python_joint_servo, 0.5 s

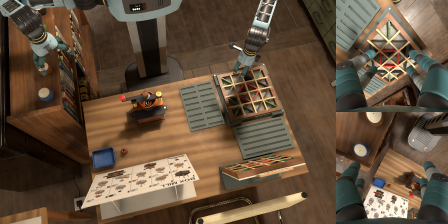R joints 97 102 -65 129 -70 115 91, 286 -394 353, 0 0 -100, -50 87 0, 112, tips 19 -66 131, 19 66 131, -19 66 131, -19 -66 131. L joints 90 84 -97 118 86 -84 -10, 396 359 170, 0 0 -100, -71 70 0, 60, tips 19 38 131, 19 -38 131, -19 -38 131, -19 38 131. Torso joints 749. Base. Camera 930 -83 1232, -35 6 -93, 22 97 -2
right.servo_j([1.685, 1.779, -1.134, 2.245, -1.226, 2.006, 1.588])
right.gripper.move(0.112)
right.move_thumb(0.019, -0.066, 0.131)
right.move_index(0.019, 0.066, 0.131)
right.move_middle(-0.019, 0.066, 0.131)
right.move_ring(-0.019, -0.066, 0.131)
left.servo_j([1.579, 1.460, -1.700, 2.055, 1.509, -1.461, -0.181])
left.gripper.move(0.060)
left.move_thumb(0.019, 0.038, 0.131)
left.move_index(0.019, -0.038, 0.131)
left.move_middle(-0.019, -0.038, 0.131)
left.move_ring(-0.019, 0.038, 0.131)
torso.move(0.749)
base.move(0.000, 0.000, 0.000)

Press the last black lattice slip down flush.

right.servo_j([1.685, 1.781, -1.134, 2.246, -1.226, 2.006, 1.587])
left.servo_j([1.577, 1.429, -1.691, 2.065, 1.517, -1.469, -0.141])
left.gripper.move(0.061)
left.move_thumb(0.019, 0.039, 0.131)
